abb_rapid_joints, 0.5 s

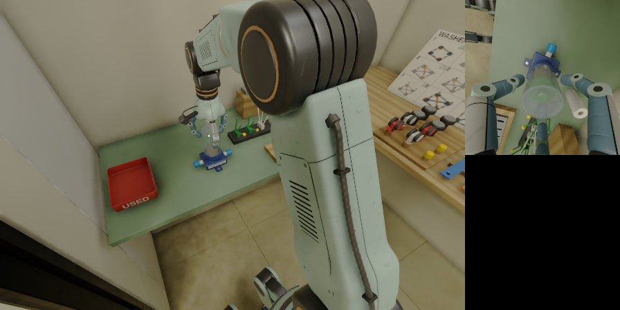R joints 16 16 90 4 63 6, 476 -130 120, 0 0 -100, 92 -39 0, 67, tips 0 -41 147, 36 21 146, -36 21 147. Torso joints 153. Camera 42 158 583, 51 -45 -73, -66 -75 0
MoveAbsJ [15.6,16.3,89.7,3.6,63.2,5.9], vmax, fine, tool0;
g_MoveTo 67.0;
Set_thumb [0.0,-41.2,146.7];
Set_index [35.7,21.1,146.2];
Set_middle [-36.3,20.8,146.6];
Set_torso [152.6];

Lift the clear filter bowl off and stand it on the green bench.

MoveAbsJ [15.6,16.4,89.6,3.6,63.4,74.0], vmax, fine, tool0;
g_MoveTo 58.2;
Set_thumb [0.0,-36.2,146.7];
Set_index [31.7,18.1,146.2];
Set_middle [-32.3,18.8,146.6];
